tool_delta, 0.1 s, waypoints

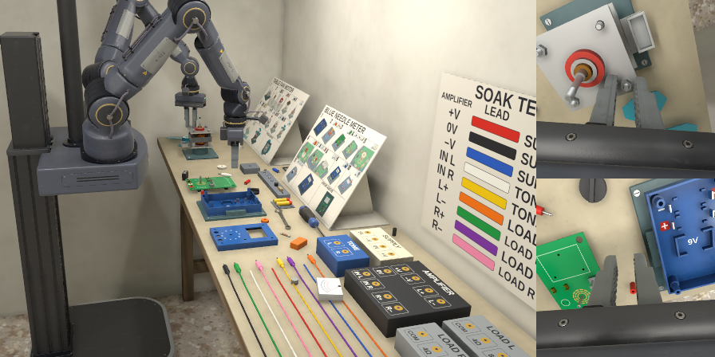R -86 531 1627, 0 100 0, 8 0 -100, 16. L -284 529 2089, 0 100 0, -99 0 17, 16. Base. Camera 646, 1 34 94, 100 -3 0

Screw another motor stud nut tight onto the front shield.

R500500500500500501500 L500500500500500420500 B500499500
